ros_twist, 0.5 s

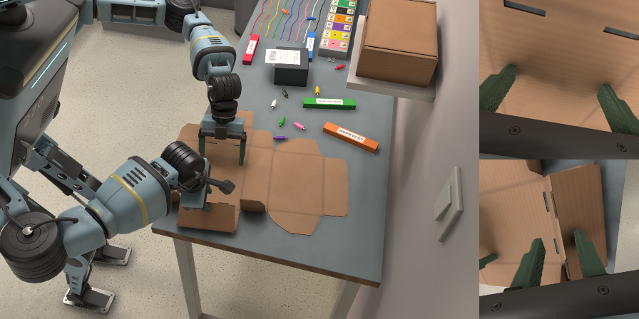R 549 -126 876, 11 29 -95, 8 -96 -28, 37. L 546 62 817, 2 -38 -92, 100 6 0, 100. Base. Camera 752 -747 1760, -12 65 -75, 98 19 0

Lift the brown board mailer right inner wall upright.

right_twist: {linear: {x: 0.008, y: -0.155, z: 0.016}, angular: {x: -0.29, y: -0.04, z: -0.04}}
right_gripper: {position: 0.050}
left_twist: {linear: {x: 0.000, y: 0.000, z: 0.000}, angular: {x: 0.00, y: 0.00, z: 0.00}}
left_gripper: {position: 0.100}
cmd_vel: {linear: {x: 0.000, y: 0.000}, angular: {z: 0.000}}
